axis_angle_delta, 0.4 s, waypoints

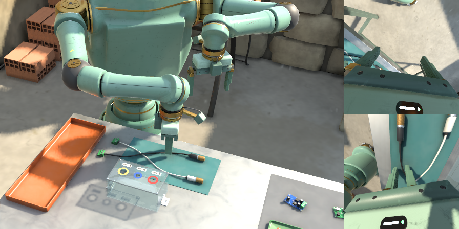R 585 -33 26, 0 0 -100, 95 -32 0, 20. L 458 129 126, 0 0 -100, 0 100 0, 110. Camera 1589 -374 965, -75 26 -61, 29 96 5

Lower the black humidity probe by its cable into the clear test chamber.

right position: 0.1 0.0 -1.7; rotation: 0.53 -0.84 0.13 0.2
left position: 0.0 0.0 0.0
